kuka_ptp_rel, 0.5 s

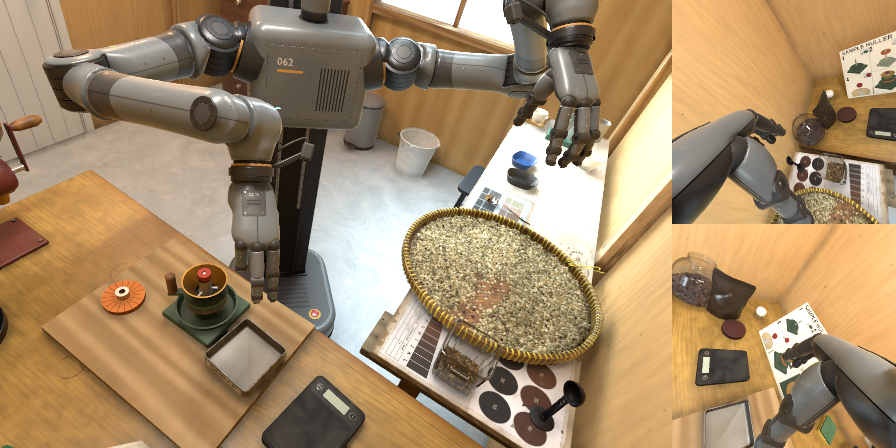R joints 65 65 -48 103 -118 78 -130, 590 -138 1065, 0 0 -100, 100 0 0, 96, tips 17 -13 122, 29 106 123, 6 107 125, -13 40 71. L joints 55 86 -12 117 86 -96 43, 524 305 1281, 0 0 -100, -100 0 0, 96, tips 17 13 122, 29 -106 123, 6 -107 125, -18 -107 121. Torso joints 668. Base. Camera 1018 -179 1557, -71 25 -66, 19 97 16

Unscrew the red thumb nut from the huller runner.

R: PTP_REL {A1 2.55, A2 -3.45, A3 -3.43, A4 2.89, A5 -8.54, A6 17.27, A7 28.89}
R: GRIP(75.6)
R: SET_thumb({thumb_x 0.0, thumb_y 12.2, thumb_z 2.1})
R: SET_index({index_x -1.4, index_y -16.0, index_z 1.2})
R: SET_middle({middle_x 0.0, middle_y -15.7, middle_z 0.0})
R: SET_ring({ring_x 0.4, ring_y 0.5, ring_z -3.8})
L: PTP_REL {A1 0.00, A2 -0.04, A3 -0.05, A4 -0.08, A5 -0.04, A6 0.03, A7 -0.06}
